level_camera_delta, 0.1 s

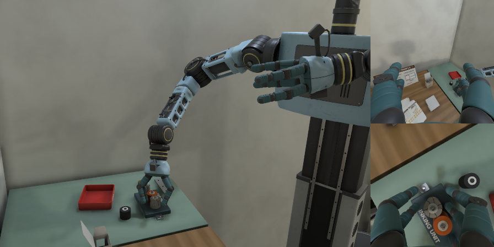R -81 569 952, -5 91 -41, -99 0 12, 50, tips 18 -34 131, 19 33 131, -19 33 131, -19 -34 131. L 155 108 642, -96 22 14, 14 -3 99, 112, tips 19 66 131, 19 -66 131, -19 -66 131, -19 66 131. Camera 620, 1 30 95, 100 -4 0

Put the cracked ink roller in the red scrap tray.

R500500500500500500498t500503500i500497500m500497500r500503500 L500500500
